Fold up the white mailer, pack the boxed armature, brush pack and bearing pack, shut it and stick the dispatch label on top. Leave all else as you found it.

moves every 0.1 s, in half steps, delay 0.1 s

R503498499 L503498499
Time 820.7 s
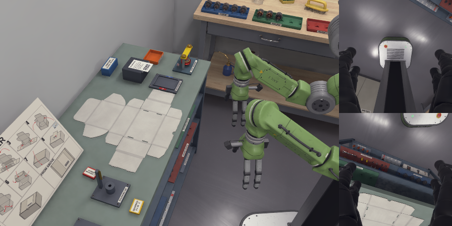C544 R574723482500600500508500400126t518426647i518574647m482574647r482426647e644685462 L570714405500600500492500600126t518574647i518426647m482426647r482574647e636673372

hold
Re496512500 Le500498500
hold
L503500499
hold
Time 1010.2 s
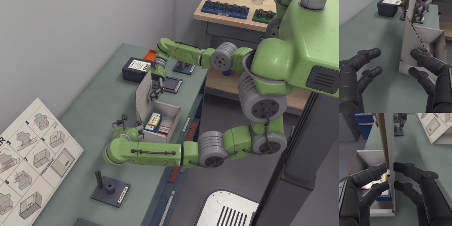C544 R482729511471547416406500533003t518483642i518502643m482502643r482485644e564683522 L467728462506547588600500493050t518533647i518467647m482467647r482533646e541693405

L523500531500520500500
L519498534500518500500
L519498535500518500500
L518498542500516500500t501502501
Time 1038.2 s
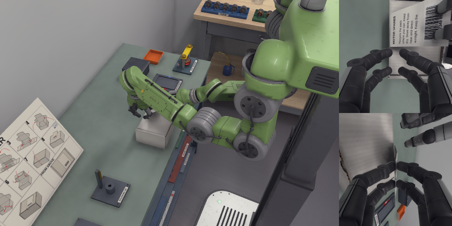C544 R501730495423558527445418519000t518495646i518509646m482507646r482493646e623700499 L479732488509596526595499468010t519513647i518487646m482487647r482513647e535685425

R518530495 L533530566462500515500
R519530493 L526526543472500513500
R517526492 L517522519486500507500
R512518493500498500500 L511516505
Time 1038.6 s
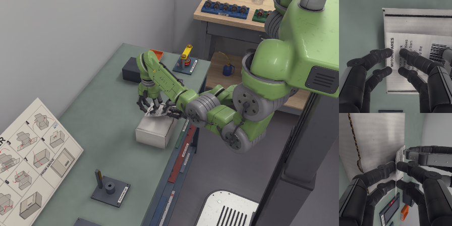C544 R505737495423558527446418519000t518495646i518509646m482507646r482494646e627701501 L485739500500600500595500468010t519513647i518487647m482487647r482513647e535682441

R508512493 L505514498
R507510494 L504512497
L502512496
L501514498
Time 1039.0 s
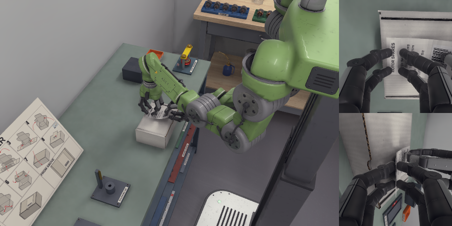C544 R506739494423558526445418518000t518495646i518509646m482508646r482494646e628701502 L486741500500600500595500468010t519513647i518487647m482487647r482513647e535683441

L503514499
L504516497
hold
L504516497498500499500i500498501m500498501r500501500
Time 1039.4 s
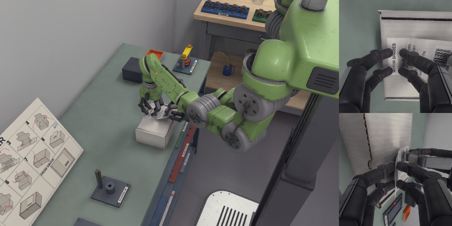C544 R506739494423558526445418518000t518495646i518509646m482508646r482494646e628701502 L486742500499600501595501468010t519513647i518488646m482488646r482513646e535684441

hold
Lm500497501
Ri500498499m500498499r500502499 Lm500497502r500501501
Rt500501500i500499500m500499500r500501500 Li500497502
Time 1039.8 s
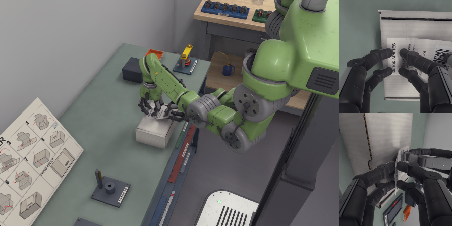C544 R506739494423558526445418518000t518495646i518509646m482508646r482494646e628701502 L486742500499600501595501468010t519513647i518488646m482488646r482513646e535684441

Rt500499500i500501500m500501500r500499500 Lm500496502
Rt500498500i500502500r500498500
Rt500498500i500502500m500502500r500498500
Rt500497500i500503500m500503500r500497500 Li500496502
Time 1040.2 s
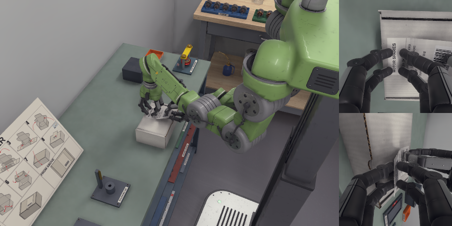C544 R507739494423558526445418518001t518493646i518510646m482509646r482493646e628701502 L486742500499600500595501468010t519513647i518488646m482488646r482513646e535684441

Rt500492500i500506500m500506500r500493500 Lm500495502
Rt500488500i500508501m500508501r500489500
Rt500489500i500505501r500489500 Li500495502
Rt500492499r500491500 Lm500494503
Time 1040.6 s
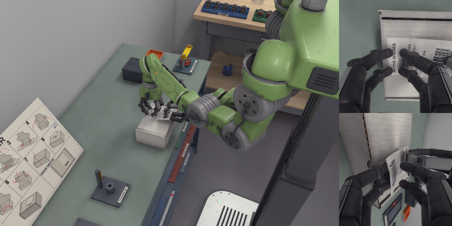C544 R506739494422557526445418518017t518483647i518517646m482515646r482486646e628701502 L486742500499600500595501468010t518513647i518488646m482488646r482513646e535684441

Rr500492500 Lr500502501
R506500496r500492501
R512498494t500503499i500494498m500493498r500502499 Li500494503m500493503
R516496494t500512497i500483493m500483493r500515495
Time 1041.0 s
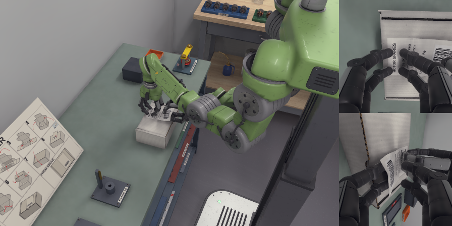C544 R506738494422557526446418518023t518478646i518518647m482517647r482482646e628701502 L486742500499600500595501468010t518514647i518488646m482488646r482513647e535684441

R521496492t501520492i500473486m500473486r500527487 Li500493503m500492503
R529494490t501518492i500477488m500477488r500525487
R531492490t500510496i500491497m500488495r500514493 Lr500499500
R519496493t499503500i500499501m500495499r500507498 Lr500499500
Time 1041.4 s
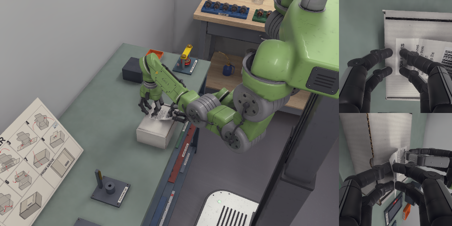C544 R511738492423558526445418518000t519490643i518502640m482504642r482492643e631699504 L486742501499600500595501468010t519513647i518487647m482486647r482515647e535684441

Rt499498501i500503503m500500501r500502500 Li500494502m500494502
Rt500497502i500504503m500502502r500500501 Lr500499500
Rt500497502i500505503m500503502r500498501
Rt500497501i500505502
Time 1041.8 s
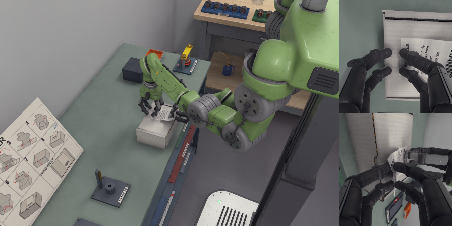C544 R512737492423558526445418518002t518487645i518506644m482506644r482491645e631699505 L486742501499600501595501468011t519513647i518487647m482486647r482514647e535684441

Ri500505501m500503501r500498500
Rt500498500i500504501m500504501r500498500
R496500500t500498500i500503501r500498500 Lt500501500m500495502
Rt500498501i500502501m500503501r500498501 Li500495501r500499500
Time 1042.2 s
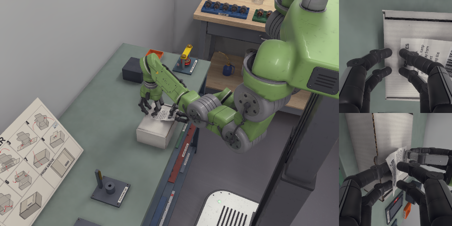C544 R512737492423558526445418518009t518485645i518510645m482509645r482489645e631699505 L486742501499600501595501468011t519513647i518486647m482486647r482514647e535684441

Ri500502501
Rr500498501 Lm500495502
hold
Rt500501499i500498499m500498499r500502499 L502510496
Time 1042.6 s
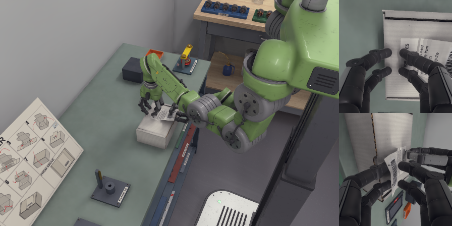C544 R511737492423558526445418518013t518483646i518512646m482511646r482487646e631699504 L486742501499600500595501468011t519513646i518486646m482486646r482513646e535684441

Rt500502499i500497499r500503499 L502498496i500495502
Rt500503499i500496499m500497499r500504499 L498486486509500495500m500496502
L492476470525502490500i500498501
Re500510500 L492474456537504487500i500503499m500503499e503504466
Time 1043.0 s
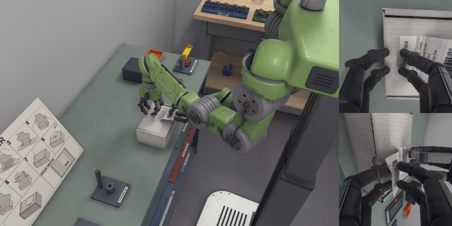C544 R511738492423558526445418519006t518486645i518509645m482509645r482491645e631699504 L485740498502600508594500467016t519514647i518482648m482482648r482513647e536685436

Rm500499500 L496480452545504484500i500504498m500504498
Rm500499500 L500486449553502481500i500504499r500501500
Rr500501500 L504490449559500477500m500502499
Rm500499500 L509494449566500474500
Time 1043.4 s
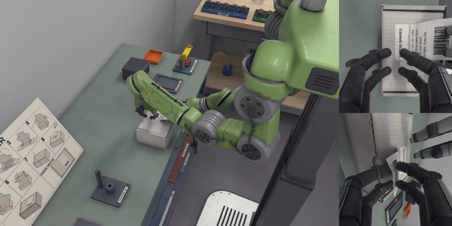C544 R511737492423558526445418518005t518486645i518508645m482508645r482491645e631701505 L485736489516588544594501466012t519514647i518486647m482486647r482513647e541689420

Rt500501500i500499500 L512496451570500473500
L517500455570500473500
Rm500499500 L521504461567502474500
Rr500501500 L523508471551502480500
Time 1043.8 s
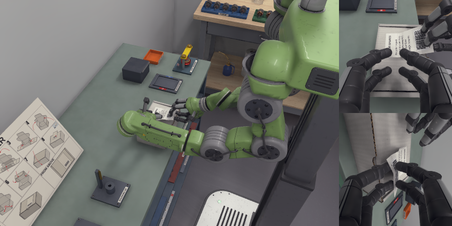C544 R511737492423558526445418518004t518487645i518507645m482507645r482491645e631701504 L489734480530551581594500466012t519514647i518486647m482486647r482514647e545695410

L523510480525500490500
Rm500499500 L525512485
Ri500499500 L526514488
Rr500501500 L520516492
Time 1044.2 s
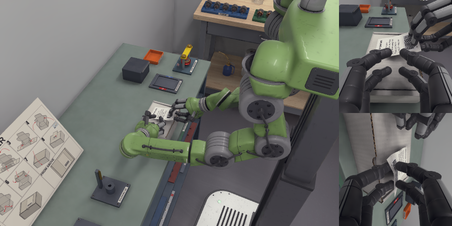C544 R511738492423558526445418518003t518487645i518507645m482507645r482492645e631701504 L494737477531541586594500466012t519514647i518486647m482486647r482514647e549697408

L509516495
Rt500501500r500502499 L503516499
L500512500
L502508501
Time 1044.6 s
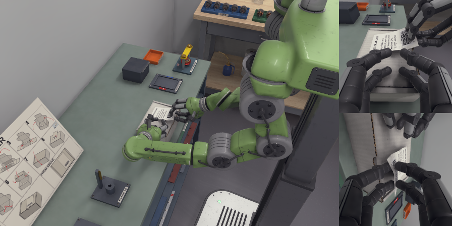C544 R511738492423558526445418518002t518488645i518506645m482507645r482492645e631701504 L495740476532540586594500466012t519514647i518486647m482486646r482514647e549698408

Rm500498500
hold
hold
Ri500499500r500502499
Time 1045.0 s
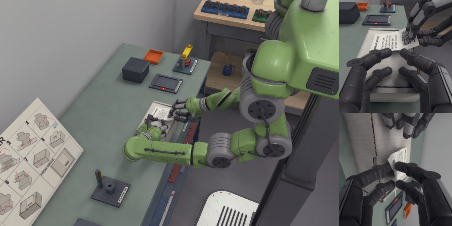C544 R511738492423558526445418518002t518488645i518506645m482507645r482492645e631701504 L495740476531540586594500466012t519514647i518486647m482487646r482514647e549698408

Lm500499501
R502500501t500501500
hold
R503498499r500503499
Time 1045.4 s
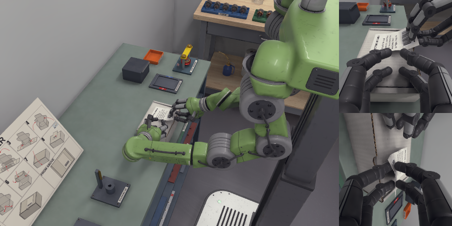C544 R511738492423558526445418518001t518489645i518506645m482507646r482492645e631701505 L495740476531540586594500466012t519514647i518486647m482487646r482514647e549698408

hold
Rm500498499 Lm500499501
hold
R497496501500502500500
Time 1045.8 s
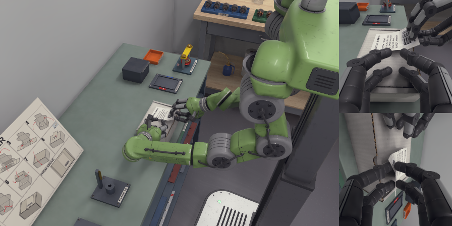C544 R512737492423558526445418518001t518489645i518506645m482507645r482492645e631700505 L495740476531540586594500466012t519514647i518486647m482487646r482514647e549698408

R495490502500506500500
R489482504 Lm500498502
R484474506
R479468508
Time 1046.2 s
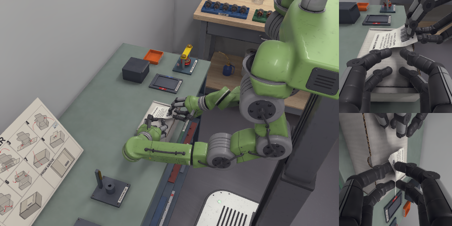C544 R510735493423558528446418520001t518489645i518506645m482507645r482492645e630701504 L495740476531540586594501466012t519514647i518486647m482487647r482514647e549698408

R474464508
R474464508 Lm500497501
R475466506
R480468504
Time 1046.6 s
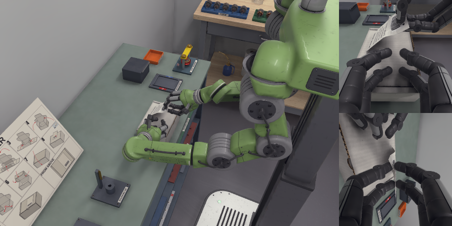C544 R504726494423558528446418520001t518489645i518506645m482507645r482492645e624701500 L495739476531540586594501466012t519514647i518486647m482487647r482514647e549698408

R484472501
R491480500 Lm500497501
R494484499
hold
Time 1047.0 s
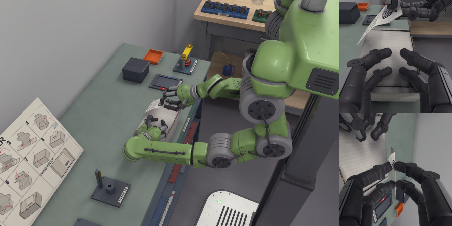C544 R501722494423558528446418520001t518489645i518506645m482507645r482492645e621700499 L495740476531540586594500466012t519514647i518486647m482487647r482514647e549698408

R500498500 Lm500496501
Rr499503499
hold
hold
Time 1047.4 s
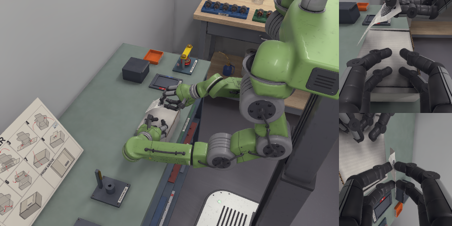C544 R501721494423558528446418520001t518489645i518506645m482507645r482492645e621700499 L495740476531540586594500466012t519514647i518486647m482487646r482514647e549698408

R503510499500496500500 L503494499
R504520500500492500500r499503499 L500482500497500501500
R506526501r499503499 L484476506489500504500m500499500
R507524499r499503499 L473482511479500508500m500502499
